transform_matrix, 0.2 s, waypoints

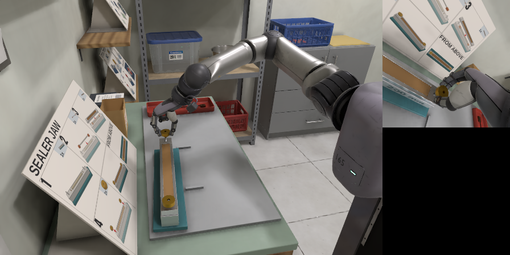R 495 -313 106, 0 0 -100, 96 -29 0, 22, tips 13 21 105, 20 55 106, 5 57 106, -8 35 49. Base. Camera 525 413 544, -13 -85 -51, -99 16 -1
matrix: 0.294 0.956 0.001 0.495 0.956 -0.294 0.003 -0.313 0.003 0.000 -1.000 0.106; gripper: 0.022; thumb: 0.013 0.021 0.105; index: 0.020 0.055 0.106; middle: 0.005 0.057 0.106; ring: -0.008 0.035 0.049
base: 0.000 0.000 0.000

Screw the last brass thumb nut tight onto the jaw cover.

matrix: 0.294 0.956 0.000 0.496 0.956 -0.294 0.003 -0.314 0.003 -0.001 -1.000 0.103; gripper: 0.007; thumb: 0.013 0.027 0.104; index: 0.020 0.052 0.105; middle: 0.005 0.052 0.104
